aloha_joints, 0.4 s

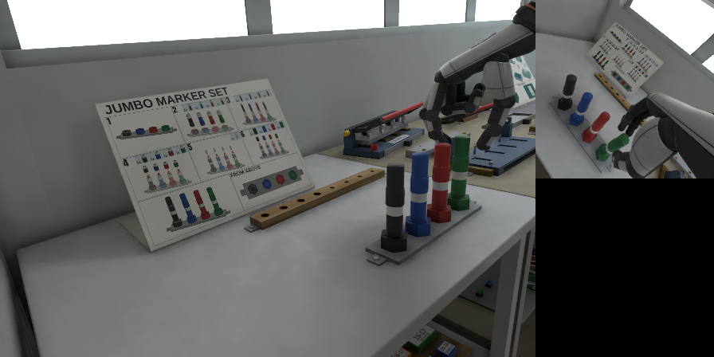R joints 19 -15 120 18 64 -82, 501 -25 991, 0 2 -100, 87 50 1, 41, tips 21 35 176, 34 98 178, 9 98 178, -14 57 94, -31 56 84. Torso joints 376. Base. Camera 60 553 1167, 87 -37 -32, -42 -90 -10
[0.334, -0.256, 2.090, 0.321, 1.110, -1.432, 0.30, 0.021, 0.035, 0.176, 0.034, 0.098, 0.178, 0.009, 0.098, 0.178, -0.014, 0.057, 0.094, -0.031, 0.056, 0.084, 0.376, 0.000, 0.000, 0.000]

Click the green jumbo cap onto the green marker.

[0.366, -0.259, 1.942, 0.221, 1.283, -1.418, 0.68, 0.021, 0.008, 0.176, 0.034, 0.126, 0.178, 0.009, 0.126, 0.178, -0.014, 0.057, 0.094, -0.030, 0.055, 0.084, 0.376, 0.000, 0.000, 0.000]
